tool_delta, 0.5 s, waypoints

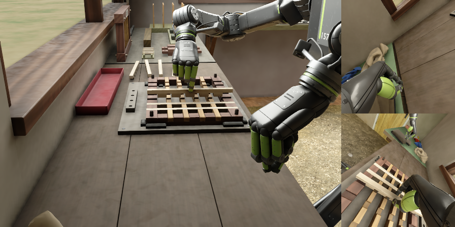R 57 320 1048, -2 100 -4, 1 -4 -100, 2, tips 15 35 124, 16 58 125, 7 45 63, -10 43 56, -22 42 51. L 159 293 522, 1 100 1, 98 -1 21, 0, tips 14 -38 123, 19 -49 125, 6 -44 68, -10 -41 60, -21 -40 55. Base. Camera 378, 0 36 93, 100 1 0

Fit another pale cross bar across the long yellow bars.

R499501502500500500498t501514496i502487496m500500500r500500500l501499500 L499499501501499499501t501497500i500498500m500500500r500500500l501500501 B500500501
